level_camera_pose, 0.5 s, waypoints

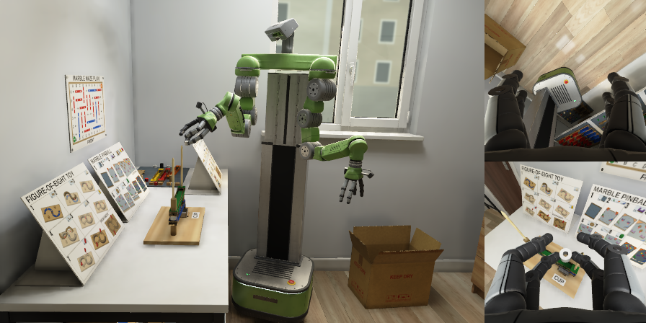R -221 237 1467, -68 58 -45, -55 0 84, 36, tips 18 -26 147, 18 26 146, -18 16 149, -18 -16 149. L 545 521 1626, 0 100 0, -66 0 -75, 126, tips 18 74 147, 18 -74 147, -18 -74 147, -18 74 147. Base. Camera 1350, 1 22 98, 100 -4 0
R445559617432558455445500584036t500500500i500500500m500500500r500500500 L636630657500600500434500425126t500500500i500500500m500500500r500500500 B500500500

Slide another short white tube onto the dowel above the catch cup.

R437558622430558457447500585036m500488497r500512496
